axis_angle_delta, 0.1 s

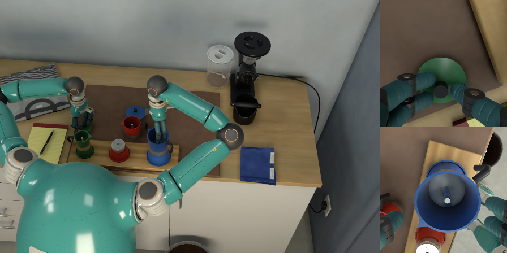R 396 -158 199, 1 0 -100, -87 -50 -1, 85, tips 0 -51 145, 12 51 146, -12 51 147. L 447 186 42, 0 0 -100, -96 28 0, 16, tips 0 16 144, 12 -17 146, -12 -18 146. Base. Camera -628 -481 1551, 61 12 -78, 24 -97 4

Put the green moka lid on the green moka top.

right position: 3.2 2.8 0.4; rotation: -0.15 0.09 0.98 1.3; gripper: 6.3; thumb: 0.0 1.1 0.0; index: 0.0 -1.2 0.0; middle: 0.0 -1.2 0.0
left position: 0.1 0.0 0.0; rotation: -0.03 0.03 -1.00 0.5; gripper: 1.1; thumb: 0.0 -0.3 0.1; index: 0.0 0.4 0.1; middle: 0.0 0.2 0.1
base: 0.0 0.0 0.0
